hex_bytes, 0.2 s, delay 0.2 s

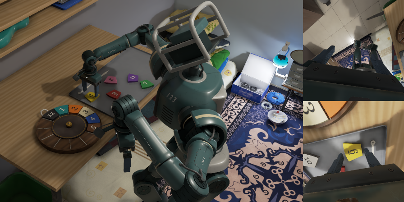R -228 1368 1630, 0 100 0, -85 -1 53, 64. L -28 1025 910, 0 100 0, -21 0 98, 110. Base. Camera 1412, 4 65 76, 100 -6 0

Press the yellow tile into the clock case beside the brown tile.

7F57F187D8008008006BC800800800800800800000800800800
